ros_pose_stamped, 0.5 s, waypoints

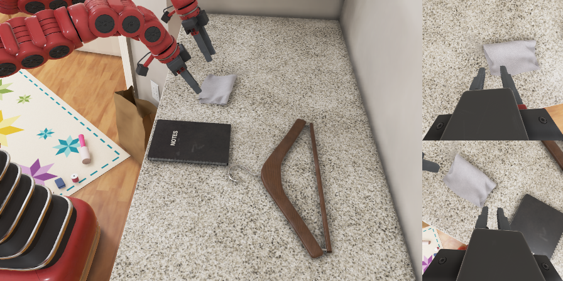R 731 69 89, 45 21 -87, 41 -91 0, 17. L 757 238 89, 43 -7 -90, -16 -99 0, 30. Camera 840 -814 757, -5 71 -70, 100 8 1
right_pose: {position: {x: 0.7310, y: 0.0693, z: 0.0885}, orientation: {x: -0.945, y: -0.201, z: -0.252, w: 0.055}}
right_gripper: {position: 0.0174}
left_pose: {position: {x: 0.7570, y: 0.2379, z: 0.0891}, orientation: {x: 0.971, y: -0.080, z: 0.224, w: 0.018}}
left_gripper: {position: 0.0302}

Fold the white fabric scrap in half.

right_pose: {position: {x: 0.7366, y: 0.0509, z: 0.0890}, orientation: {x: -0.945, y: -0.199, z: -0.253, w: 0.057}}
left_pose: {position: {x: 0.7694, y: 0.2402, z: 0.0780}, orientation: {x: 0.971, y: -0.080, z: 0.225, w: 0.018}}
left_gripper: {position: 0.0272}
